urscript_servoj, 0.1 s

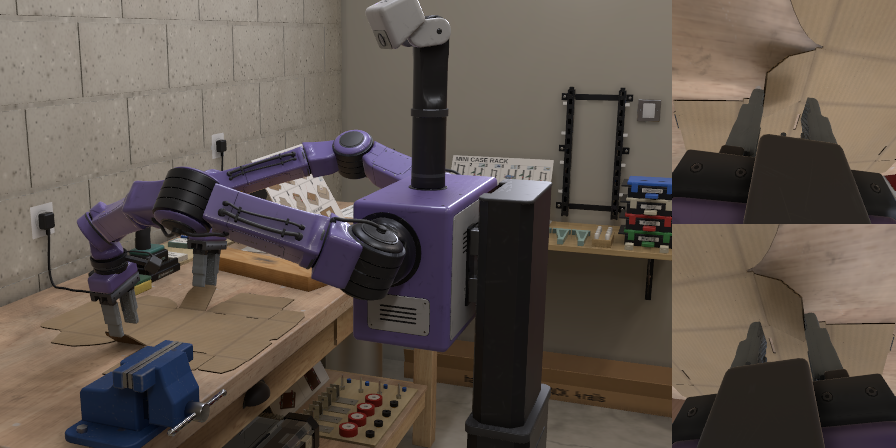R joints 110 25 53 66 -26 -81 48, 624 -158 940, 0 21 -98, 2 -98 -21, 42. L joints 114 24 48 70 -24 -76 50, 615 154 939, 1 -22 -98, 3 -98 22, 41. Torso joints 728. Base. Camera -399 1443 1487, 39 -90 -22, -92 -40 0
servoj([1.9247, 0.4325, 0.9292, 1.1457, -0.4560, -1.4074, 0.8462]) # right
rq_move(142) # right
servoj([1.9901, 0.4238, 0.8352, 1.2177, -0.4149, -1.3205, 0.8720]) # left
rq_move(144) # left
set_torso([0.728])
set_base([0.000, 0.000, 0.0000])

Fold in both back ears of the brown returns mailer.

servoj([1.8957, 0.4809, 1.0092, 1.1499, -0.3683, -1.3716, 0.7797]) # right
rq_move(146) # right
servoj([1.9494, 0.4873, 0.9406, 1.2231, -0.3545, -1.2891, 0.8134]) # left
rq_move(148) # left
set_base([0.000, 0.000, -0.0002])
